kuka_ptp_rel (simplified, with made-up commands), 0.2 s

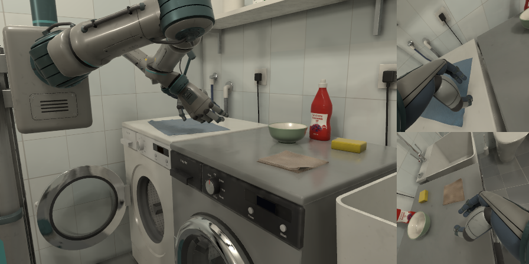R joints 115 51 63 139 15 113 -3, 492 -149 990, 85 24 -48, -4 -86 -51, 30, tips 15 25 122, 23 70 123, 6 70 123, -9 32 79, -18 32 70. L joints 134 44 37 125 -105 -70 135, 538 166 936, 15 -6 -99, -91 -40 -12, 40, tips 15 -20 122, 24 -75 123, 7 -75 122, -9 -32 79, -18 -32 70. Torso joints 789. Camera 30 -896 1107, 45 87 -20, 89 -46 -2

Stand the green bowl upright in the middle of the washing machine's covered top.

R: PTP_REL {A1 1.32, A2 3.56, A3 -2.05, A4 -1.42, A5 -0.37, A6 0.32, A7 -0.93}
R: GRIP(30.3)
L: PTP_REL {A1 -1.91, A2 -3.50, A3 3.33, A4 -3.09, A5 -3.67, A6 4.26, A7 -1.11}
L: GRIP(40.0)
